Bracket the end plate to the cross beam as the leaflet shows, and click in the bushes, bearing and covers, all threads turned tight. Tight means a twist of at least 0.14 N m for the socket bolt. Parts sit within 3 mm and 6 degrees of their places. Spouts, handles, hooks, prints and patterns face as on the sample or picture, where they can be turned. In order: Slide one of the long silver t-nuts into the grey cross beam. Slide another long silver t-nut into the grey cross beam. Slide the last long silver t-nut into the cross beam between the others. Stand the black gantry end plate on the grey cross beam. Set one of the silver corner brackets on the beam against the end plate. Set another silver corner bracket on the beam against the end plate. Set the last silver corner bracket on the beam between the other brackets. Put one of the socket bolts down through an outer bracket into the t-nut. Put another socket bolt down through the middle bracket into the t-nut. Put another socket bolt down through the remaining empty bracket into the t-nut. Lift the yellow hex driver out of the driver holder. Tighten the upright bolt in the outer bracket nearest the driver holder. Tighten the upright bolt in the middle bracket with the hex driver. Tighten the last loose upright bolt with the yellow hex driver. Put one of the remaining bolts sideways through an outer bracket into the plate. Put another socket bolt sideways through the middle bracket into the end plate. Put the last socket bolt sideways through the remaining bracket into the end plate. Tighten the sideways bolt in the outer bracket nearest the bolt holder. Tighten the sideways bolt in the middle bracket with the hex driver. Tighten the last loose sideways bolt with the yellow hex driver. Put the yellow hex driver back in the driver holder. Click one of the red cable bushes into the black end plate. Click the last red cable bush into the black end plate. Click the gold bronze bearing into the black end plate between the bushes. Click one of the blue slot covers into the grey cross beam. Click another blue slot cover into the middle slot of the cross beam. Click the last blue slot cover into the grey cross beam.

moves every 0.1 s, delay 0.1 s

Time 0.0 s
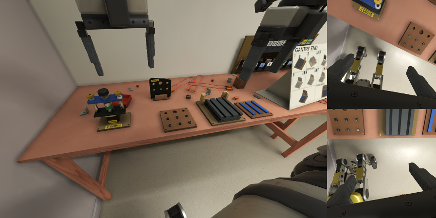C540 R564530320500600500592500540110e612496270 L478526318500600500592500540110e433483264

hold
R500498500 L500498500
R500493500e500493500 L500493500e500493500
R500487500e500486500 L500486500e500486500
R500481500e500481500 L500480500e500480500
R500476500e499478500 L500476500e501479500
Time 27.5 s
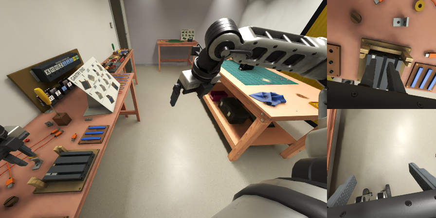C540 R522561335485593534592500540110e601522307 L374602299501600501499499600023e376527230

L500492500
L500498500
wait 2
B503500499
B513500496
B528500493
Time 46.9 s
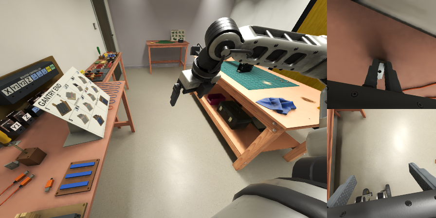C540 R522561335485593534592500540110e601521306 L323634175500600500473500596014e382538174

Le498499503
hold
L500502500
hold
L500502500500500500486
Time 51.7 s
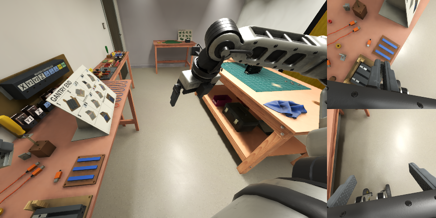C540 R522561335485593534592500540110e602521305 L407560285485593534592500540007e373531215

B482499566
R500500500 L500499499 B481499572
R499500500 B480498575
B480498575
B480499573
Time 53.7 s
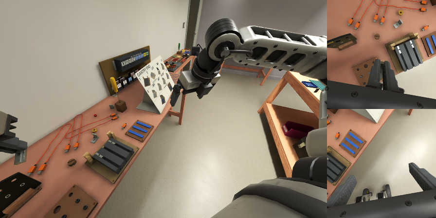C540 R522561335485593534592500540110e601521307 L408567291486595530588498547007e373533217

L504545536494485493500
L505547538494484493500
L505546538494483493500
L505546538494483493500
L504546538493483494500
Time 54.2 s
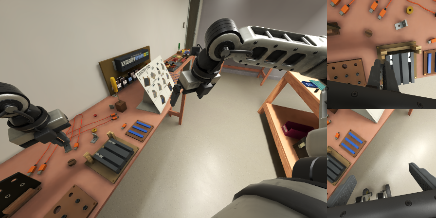C540 R522561335485593534592500540110e601521307 L411591310493599515570495571007e379542237

L505546538493484495500
L505545536494485495500
L504542530495487496500
L503538522496490497500
L503531513498494499500
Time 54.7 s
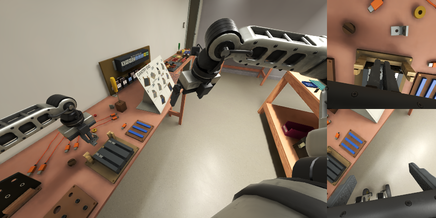C540 R522561335485593534592500540110e601521307 L413615328499600501549499587007e393552257

L502524506500497499500
L501516502
L500509500500500500500
L500503500
L500501500
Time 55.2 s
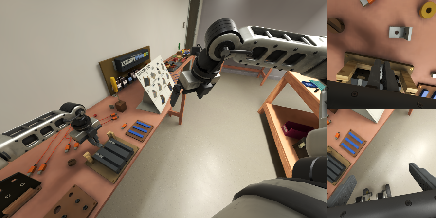C540 R522561335485593534592500540110e601521307 L414625330500600500545500589007e399557261

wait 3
L501500500
L503500499
L504500499
L504500498
L505500497
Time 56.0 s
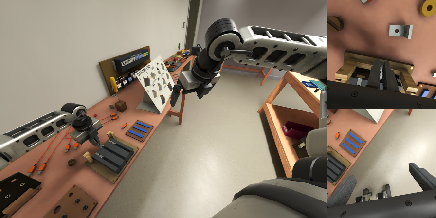C540 R522561335485593534592500540110e601521307 L415625330500600500545500589007e399558261

L506500497
L505499498
L506500498
L505500497
L505500497
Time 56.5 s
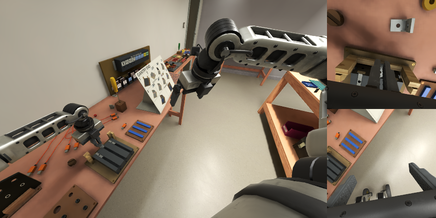C540 R522561335485593534592500540110e601521307 L418625329500600500545500589007e399558260

L505500498
L505500498
L505500497
L505500497
L504500498
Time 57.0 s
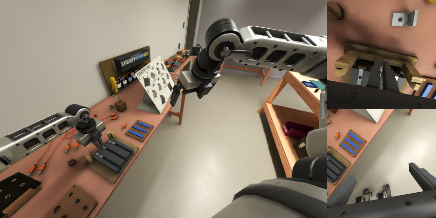C540 R522561335485593534592500540110e601521307 L420625327500600500545500589007e398558260

L503500499
hold
hold
hold
L500500500500500500516
hold
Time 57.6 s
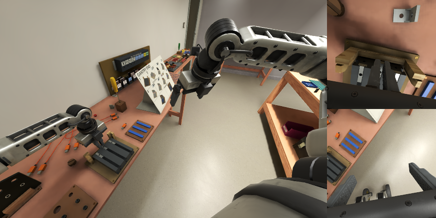C540 R522561335485593534592500540110e601521307 L422625327500600500545500589007e398558260

hold
hold
L499500501
L497501502
L495502503
L493502503
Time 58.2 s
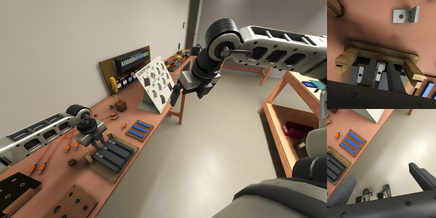C540 R522561335485593534592500540110e601521307 L421625327500600500545500589023e398558260

L493502503
L494502503
L497502504
L500501504
L502500506
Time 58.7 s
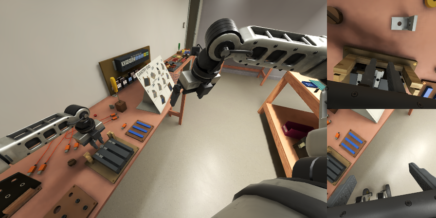C540 R522561335485593534592500540110e601521307 L418626329500600500545500589023e399558261

L504500508
L505500509
L504500507
L503500504
L503500501
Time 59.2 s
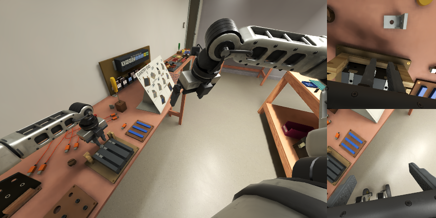C540 R522561335485593534592500540110e601521307 L420626333500600500545500589023e403558264

L505499498
L507499496
L508499496
L508499496
L506499497
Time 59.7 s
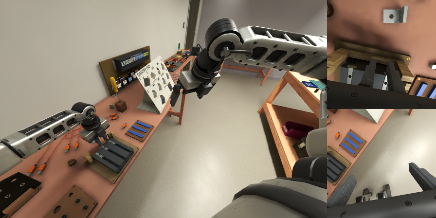C540 R522561335485593534592500540110e601521307 L423626332500600500545500589023e403558264

L503500498
hold
hold
L500499500
L499498501
L497492502
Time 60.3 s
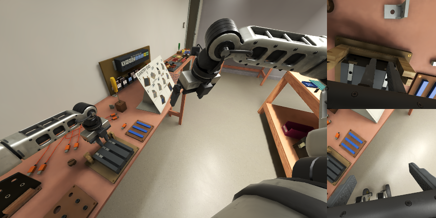C540 R522561335485593534592500540110e601521307 L425625331500600500545500589023e402558263

L495483502
L495476502
L497472502
L498475501
L498482500
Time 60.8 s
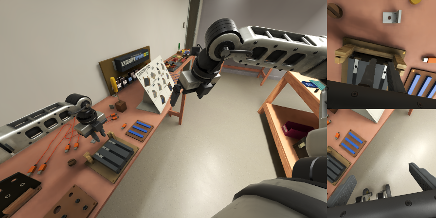C540 R522561335485593534592500540110e601521307 L423615332500600500545500589023e400554264

L499491500
hold
hold
L501500500
hold
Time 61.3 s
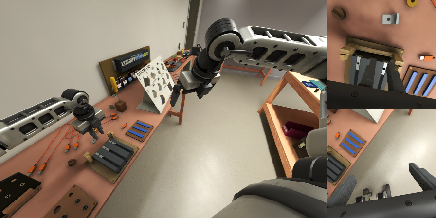C540 R522561335485593534592500540110e601521307 L422611332500600500545500589023e400552264

L498499497500498500513
L493498494500494500500
L485496486500488500500
L476492477500482499500
L467489468500475499500
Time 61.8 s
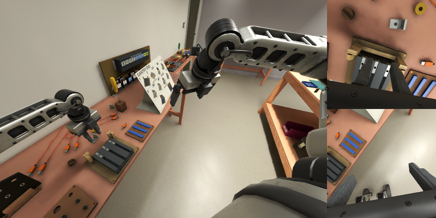C540 R522561335485593534592500540110e601521306 L418610328500600500533500594036e396552261

L461487462500470500500
L458487460500468500500
L458487459499467500500
L458486459499467500500
L458486459500467500500
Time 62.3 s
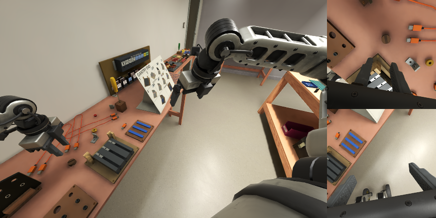C540 R522561335485593534592500540110e601521307 L397603308500600500477500597036e381549240

L457486459500467500500
L457486459499467500500
L459488460499468499500
L460490462500470500500
L465494467500474500500
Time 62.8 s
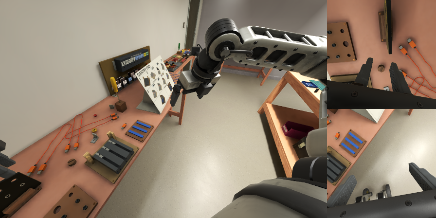C540 R522561335485593534592500540110e601521307 L374596286501600500426500567036e374544216

L474499474500479500500
L483505483500487500500
L492507492499494500500
L497506498
hold
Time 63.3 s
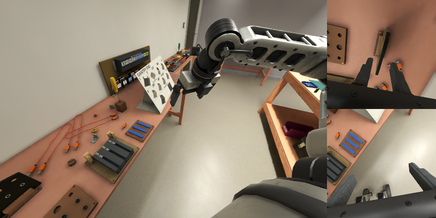C540 R522561335485593534592500540110e601521307 L363596276501600500410501544036e374541205

hold
hold
L501502501
L501505501
L501511501
L500516501500500501500
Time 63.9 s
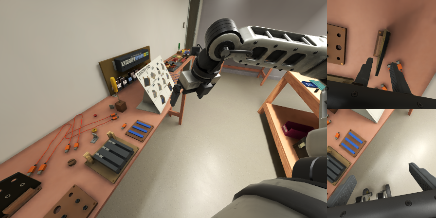C540 R522561335485593534592500540110e601521307 L363598276501600500410501544036e373542205

L500521501
L501522500
L501520500
L500515500
L500509500
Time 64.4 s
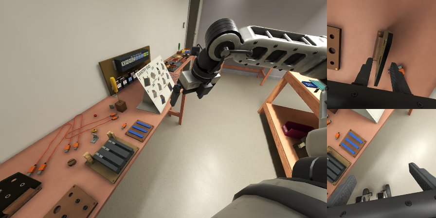C540 R522561335485593534592500540110e601521307 L364608277500600500410500544036e374544206

L500505500
hold
hold
L500499500500500500464
hold
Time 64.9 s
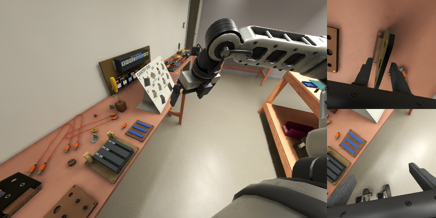C540 R522561335485593534592500540110e601521307 L364611277500600500410500544036e374545206

hold
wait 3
L500498500
L500496500
L500490500
L500485501
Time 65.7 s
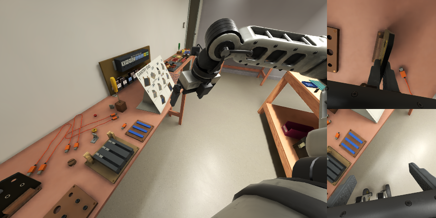C540 R522561335485593534592500540110e601521307 L364610277500600500410500545008e374545206

L503481503
L508477507
L518477515
L527480522
L536485530e501502528
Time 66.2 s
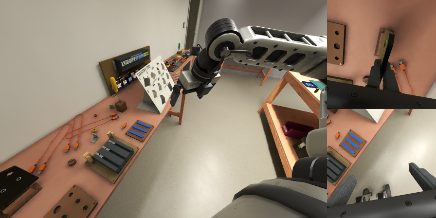C540 R522561335485593534592500540110e601521307 L367601280500600500410500544008e374543208

L542487536e502501535
L546489539
L547489539501500500500
L547488539
L546488539
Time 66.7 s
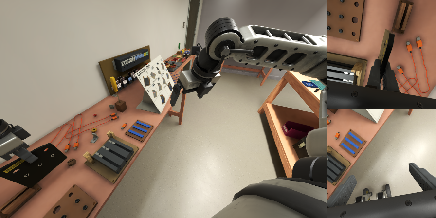C540 R522561335485593534592500540110e601521306 L390594298500600500410500544008e376545227

L546489539
L546490538
L543492536
L538494532
L529500524
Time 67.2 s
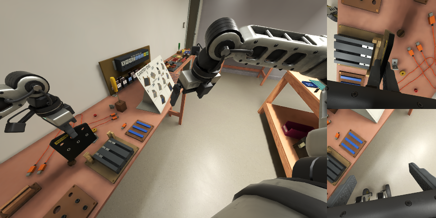C540 R522561335485593534592500540110e601521307 L414589318500600500410500544008e387545252

L519504516
L509506508
L503505502
L500503499
hold
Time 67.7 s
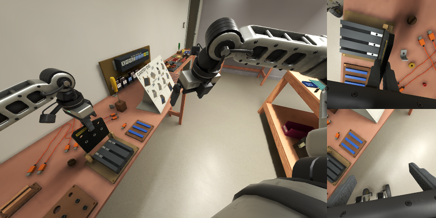C540 R522561335485593534592500540110e601521306 L424591326500600501410499544008e394546260

L500499500
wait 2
L500500500
L500501500
L501504500
L501507501499500500500
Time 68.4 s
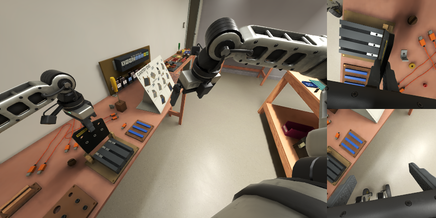C540 R522561335485593534592500540110e601521307 L424592326500600501410499544008e394546260

L501509500
L500510500
L500511500
L500512500
L500514500
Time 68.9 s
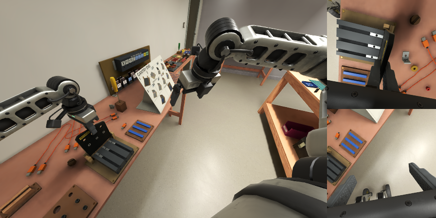C540 R522561335485593534592500540110e601521307 L424598326500600500410500545008e395549260

L500515500
L500515500
L500514500
L500511500
L500508500
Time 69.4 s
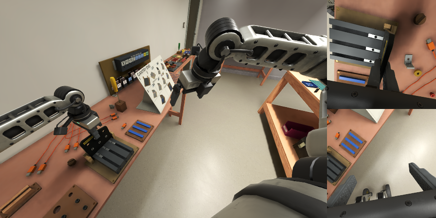C540 R522561335485593534592500540110e601521307 L424606326500600500410500544008e396552260

L500504499
L500501500
L500500500
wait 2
L500501500500500500518
hold
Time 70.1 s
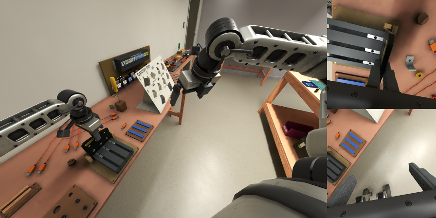C540 R522561335485593534592500540110e601521307 L424609326500600500410500544008e396553260

hold
hold
L500498500
L500494500
L499487499
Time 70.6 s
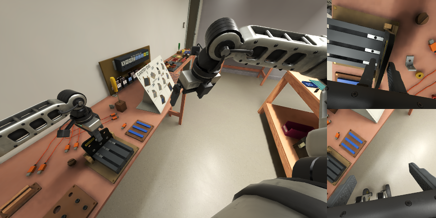C540 R522561335485593534592500540110e601521307 L424609326500600500410500545026e396553260

L498479497
L494476491500498499500
L488477482501495499500
L479485471501492500516
L471493460500490500500
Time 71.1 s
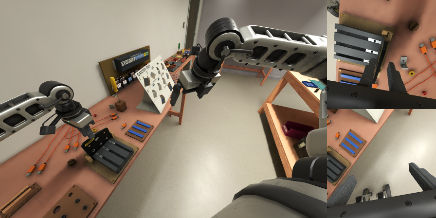C540 R522561335485593534592500540110e601521306 L420598321500600501408500540027e391549256

L466498453500488499500
L465500450500487499500
L464501450500486500500
L464502449500484500500
L464503450501480499500
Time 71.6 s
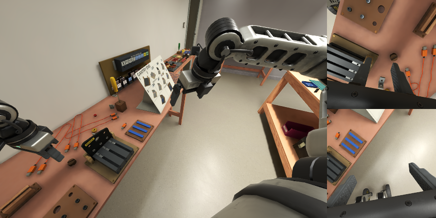C540 R522561335485593534592500540110e601521307 L401597296500600502401500517042e377548230

L464504450501474498500
L464504450501470498500
L464504450501467498500
L464505450501465498500
L464505450501464498500
